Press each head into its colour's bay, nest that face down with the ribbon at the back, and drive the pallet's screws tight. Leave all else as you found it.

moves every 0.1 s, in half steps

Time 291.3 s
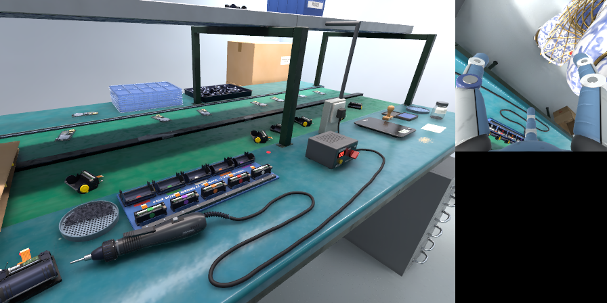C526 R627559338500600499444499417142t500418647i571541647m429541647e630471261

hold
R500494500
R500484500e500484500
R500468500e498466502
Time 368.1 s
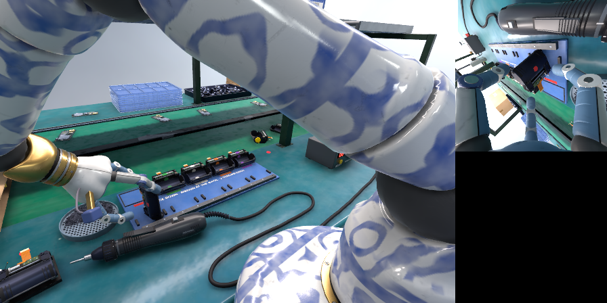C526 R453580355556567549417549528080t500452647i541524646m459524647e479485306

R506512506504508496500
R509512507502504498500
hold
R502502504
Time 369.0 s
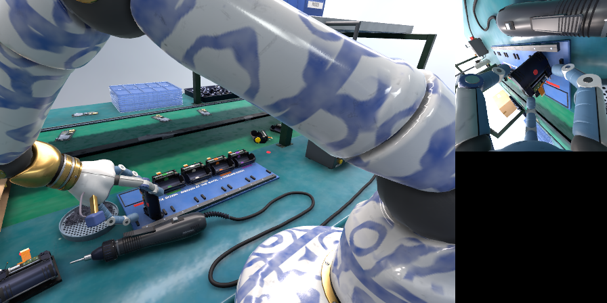C526 R455582357559565548419550531075t500455647i539523646m461523647e477488307

R500500502t500505499i493496499m507496499
Rt500501500i497498500m501500500
R500500500t500500501i496498500m500500501
Rt500501500i499499500m502498500
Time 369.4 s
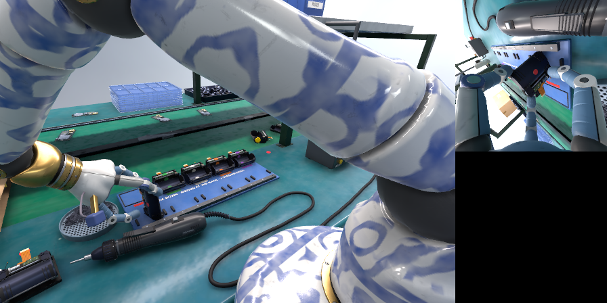C526 R455582357559565548419550531068t500456647i534520646m463522647e477488307

Rt500505499i495497499m507495498
Rt500507499i495497499m508495498
Rt500507499i494497499m508495498
Rt500507499
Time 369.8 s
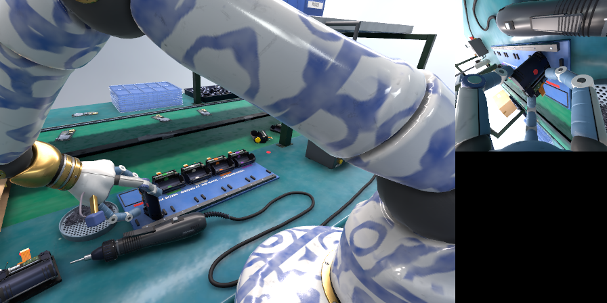C526 R455582357559565548419550531062t500458647i530517645m465521646e477488307

Rm507494499
Ri499499500
R500500502
R496490506496502506500
R493482515491506513500m506493499
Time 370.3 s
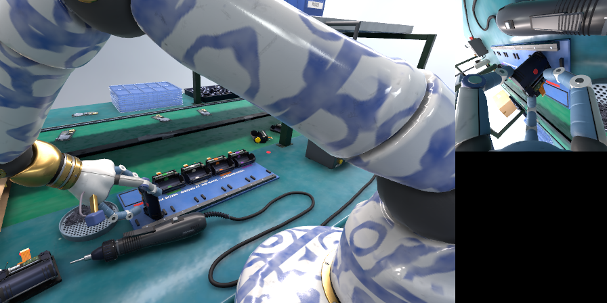C526 R454581357558566548419549531060t500458647i527516645m466522646e478487307

R490480523485510521500
R486486527482514525500m505492499
R486490529480514527500
R484490531480514527500
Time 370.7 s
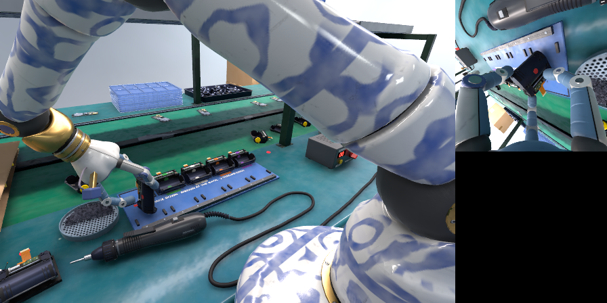C526 R452579361551578536415540533060t500458647i527516645m467522647e482482315

R486488531482514529500m505491498
R486490529482514529500
R490494529480512529500
R492498531480508531500
